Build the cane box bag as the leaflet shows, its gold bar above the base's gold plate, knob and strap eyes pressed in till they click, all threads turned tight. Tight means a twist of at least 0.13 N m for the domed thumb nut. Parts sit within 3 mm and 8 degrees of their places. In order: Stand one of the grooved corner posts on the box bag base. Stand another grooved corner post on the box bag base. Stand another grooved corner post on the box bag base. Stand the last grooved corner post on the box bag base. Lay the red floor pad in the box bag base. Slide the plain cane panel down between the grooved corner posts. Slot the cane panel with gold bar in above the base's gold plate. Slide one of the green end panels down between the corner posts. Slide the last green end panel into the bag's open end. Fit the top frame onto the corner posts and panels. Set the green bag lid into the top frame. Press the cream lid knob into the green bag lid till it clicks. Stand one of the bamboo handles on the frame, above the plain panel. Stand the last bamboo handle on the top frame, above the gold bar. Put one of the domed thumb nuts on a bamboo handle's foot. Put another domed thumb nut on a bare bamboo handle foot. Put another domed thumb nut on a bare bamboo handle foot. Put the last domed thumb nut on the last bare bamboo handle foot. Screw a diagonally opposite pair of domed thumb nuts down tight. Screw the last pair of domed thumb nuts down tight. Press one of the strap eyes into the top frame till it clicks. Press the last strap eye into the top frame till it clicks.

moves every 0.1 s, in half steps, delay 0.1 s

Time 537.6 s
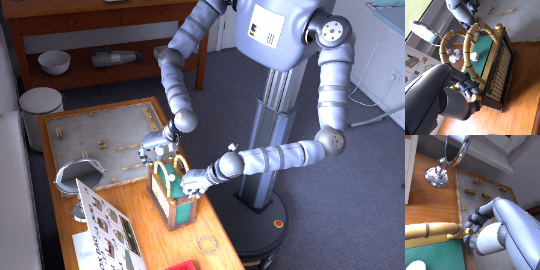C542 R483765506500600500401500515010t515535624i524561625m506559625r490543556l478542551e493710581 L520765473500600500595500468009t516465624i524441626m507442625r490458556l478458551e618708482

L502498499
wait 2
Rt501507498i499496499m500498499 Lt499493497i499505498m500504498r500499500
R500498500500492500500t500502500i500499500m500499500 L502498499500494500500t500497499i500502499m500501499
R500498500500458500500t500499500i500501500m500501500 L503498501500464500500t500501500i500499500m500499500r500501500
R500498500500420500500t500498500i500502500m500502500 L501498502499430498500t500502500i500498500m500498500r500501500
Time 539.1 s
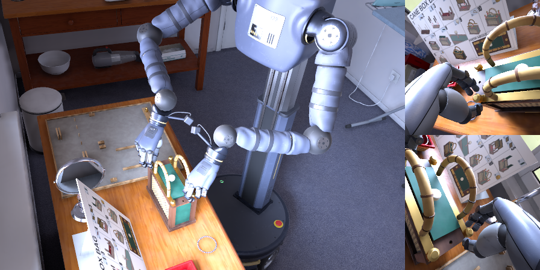C542 R483765506499600500461500408020t515529625i524564625m506564625r490541561l478539556e470697604 L520765473499600500551500586021t515471624i524435625m507435625r490460563l478460556e613726506

Rr500498503l500501503 Lr500500502
Rr500499503l501500502
Lr500500501l501500501
Rr500501501
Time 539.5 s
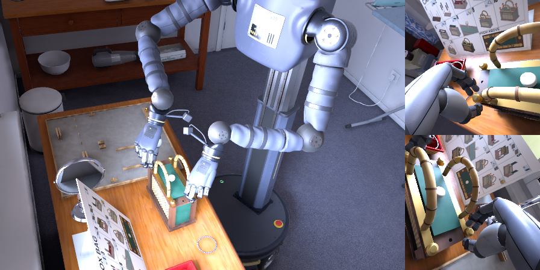C542 R483765506500600500463500407021t515529625i524565625m507565625r490539565l479539559e470697605 L520765472500600500547500588021t515471624i524435625m507435625r490460565l478460558e612726506

Rr500501501 L499500503l500500501
Rr500501501 L499500503
Ll500501501
hold
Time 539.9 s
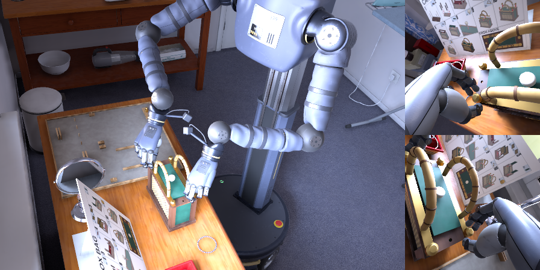C542 R483765506500600500463500407021t515529625i524565625m507565625r490540566l479539559e470697605 L520765473500600500547500588021t515471624i524435625m507435625r490460566l478460559e612726506

hold
R500500500
Rt500506499i500495500m500496500 L500500500500498500500t500495500i500504500m500505500
R500500500500496500500 L500500500500496500500
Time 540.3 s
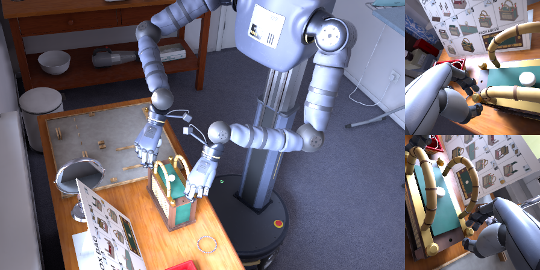C542 R483765506500600500463500407019t515530625i524564625m507564625r490540566l479539559e470697605 L520765473500600500547500589019t515470624i524436625m507436626r490460566l479461560e612726506

Rt500505500i500495500m500495500 L500500500500496500500i500504500m500506500
Rt500503500i499499500m500501500 Lt500496500i500504500m500506500
Rt500501499i499498499m499499499 Lt500501500i500504500m500501499
Rt500505498i499496499m499497499r500500499l500500499 Lt500498499i499500500m499502499
R500502500500510500500t501508497i499494498m500494498r500500497l500500497 L501500502500520500500t500494498i499501499m499504498r500500499l500499499
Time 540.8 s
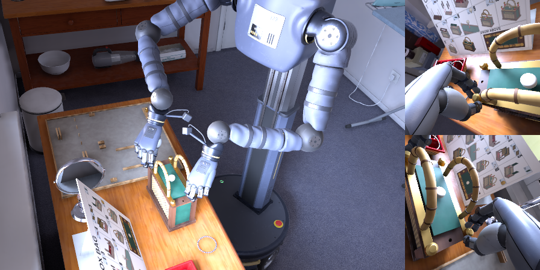C542 R483765506500600500465500407013t515534624i524561626m506563625r490540566l479539559e470697605 L520765473500600500545500589012t515468625i524440626m507441626r490460566l479461560e611726507

R500500500500530500500t501506499i499495499m500496499l501500497 L501500502500562500500t501491498i499502499r500500497l501500497
R502500499500554500500r500500497 L500500500500590500500i500503499l501500497
R502500499500576500500t500506498r500500497l501501498e536536467 L502500499501592502500t500492498i500504499m500504498r500500497l501499497e548452425
R500500500501590502500t501506498l500500498 L500500500503590501500i499505498m500505498r500500497l501500497
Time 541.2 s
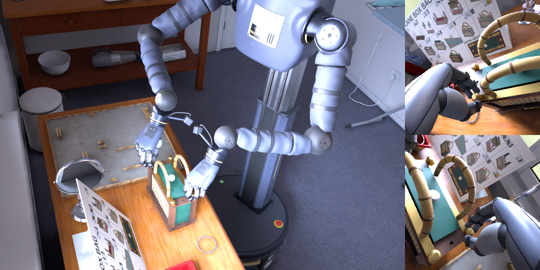C542 R483765506501600500439500421010t515535624i524560626m506561625r490540562l479539556e475703601 L520765473501600500581500559010t516466624i524440625m506442625r490460563l479461557e621720495

R500500500501600502500t501507497i499495498m500496498r500500497l500500498 L500500500502592499500t499491497l500500498
R500500500500604500500t502509497m500496498l500500498e566532426 L500500500502592499500i499505498r500500497l500500498
R500500500500604500500r500501497l500501498 L502500499503590501500m500505498l500500498
R501498502503588501500l500501498 L500498500502576504500t500491497r499499497l500499498
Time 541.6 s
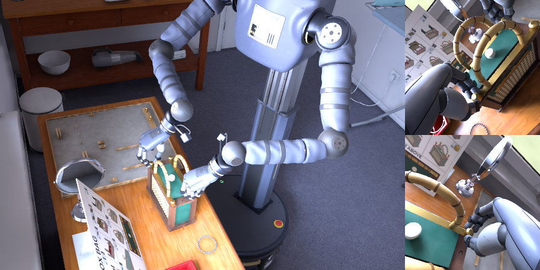C542 R483765506501600499401501484010t514535623i524559625m506560625r490540559l479540553e489710587 L520765473501600500600498495009t515465624i524440625m506442625r491460559l479460554e620708482

R501498502503546501500 L501498502501542502500
R501498502501512502500r500501499l500501499 L501498502
R499498503 Lt499495499i499504499m500504499r500499499l500499499
R499498503500500500500 Lt499494498
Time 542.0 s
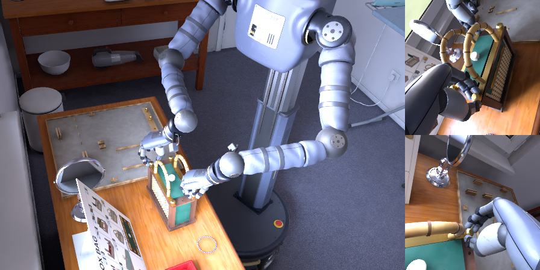C542 R483765506500600500401500514010t514535623i524559625m506560624r490541557l478541552e494710582 L520765472500600500595500469009t515465624i524440625m506442625r490459557l479460552e618706480

Rt501507498i499496499m500497499r500501499 Lt499495498
Rt500503500i500499500m500499500 Lt500498499i500502499m500501499
R500498500500494500500t500499500i500501500m500501500r500499500 L500498500500494500500t500501500i500499500m500499500r500501500l500501501
R498500501500460500500t500498500i500502500m500502500r500499501 L501500502500464500500t500502500i500498500m500498500e518524521
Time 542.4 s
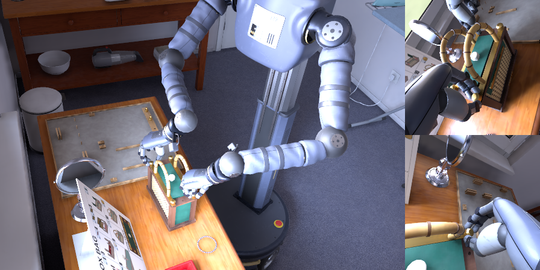C542 R483765506500600500401500514011t514534624i524560625m506561625r490542556l478541551e493710582 L520765473500600500595500469011t515466624i524439625m506441626r490458557l478459551e618706480

R498500501500418500500t500497500i500503500m500503500e439486561 L501500502500430500500t500503500i500497500m500497500e528542540
R501498502500398500500 L502500504500414500500i500497500m500497500
R502500504499394498500m500501500 L499498503498408501500
R501500502499398498500i500501500l500500501e437460566 L498498501498408501500
